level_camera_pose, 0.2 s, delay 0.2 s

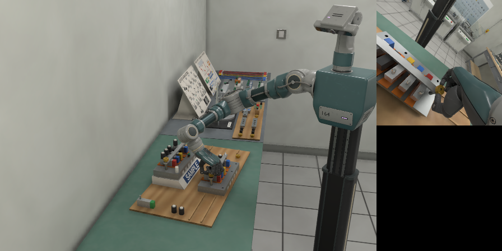R 90 875 1550, -3 100 -4, 97 2 -26, 12, tips 17 29 106, 17 68 108, 7 44 74, -10 40 66, -21 39 59. Base. Camera 959, 0 38 93, 100 1 0
R523719638497600496597502474012t500500500i500500500m500500500r500500500l500500500 B500500500

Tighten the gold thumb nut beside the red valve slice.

R522719638497600496567499425000t502515493i504482491m500500497r500500497l501501497
